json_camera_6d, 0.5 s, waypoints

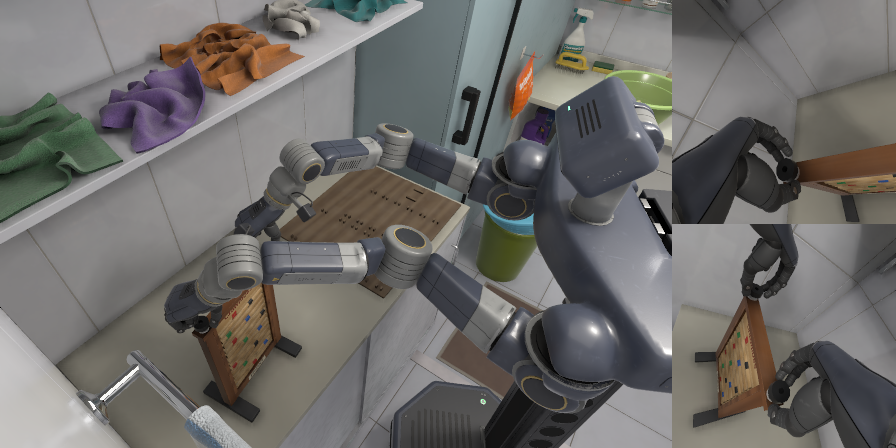R -164 66 945, 1 71 71, -93 27 -26, 31, tips 15 23 124, 23 69 125, 6 69 125, -10 43 56, -22 42 51. L -256 183 825, 0 71 71, 99 10 -10, 32, tips 16 -23 124, 24 -69 125, 6 -70 125, -10 -42 57, -22 -41 51. Base. Camera 1852, 0 -71 -70
{"right": {"position": [-0.164, 0.066, 0.945], "rotation": [0.373, 0.653, -0.659, -0.928, 0.268, -0.260], "gripper": 0.031, "thumb": [0.015, 0.023, 0.124], "index": [0.023, 0.069, 0.125], "middle": [0.006, 0.069, 0.125], "ring": [-0.010, 0.043, 0.056], "little": [-0.022, 0.042, 0.051]}, "left": {"position": [-0.256, 0.183, 0.825], "rotation": [0.141, -0.698, 0.702, 0.990, 0.099, -0.101], "gripper": 0.032, "thumb": [0.016, -0.023, 0.124], "index": [0.024, -0.069, 0.125], "middle": [0.006, -0.070, 0.125], "ring": [-0.010, -0.042, 0.057], "little": [-0.022, -0.041, 0.051]}, "base": [0.000, 0.000, 0.000]}

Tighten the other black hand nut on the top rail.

{"right": {"position": [-0.164, 0.066, 0.945], "rotation": [0.941, 0.240, -0.237, -0.337, 0.660, -0.672], "gripper": 0.033, "thumb": [0.015, 0.023, 0.124], "index": [0.023, 0.071, 0.125], "middle": [0.006, 0.071, 0.125], "ring": [-0.010, 0.041, 0.064], "little": [-0.021, 0.040, 0.057]}, "left": {"position": [-0.256, 0.184, 0.825], "rotation": [-0.642, -0.540, 0.545, 0.767, -0.451, 0.457], "gripper": 0.034, "thumb": [0.016, -0.022, 0.124], "index": [0.024, -0.071, 0.125], "middle": [0.006, -0.071, 0.125], "ring": [-0.010, -0.040, 0.065], "little": [-0.022, -0.040, 0.058]}, "base": [0.000, 0.000, 0.000]}
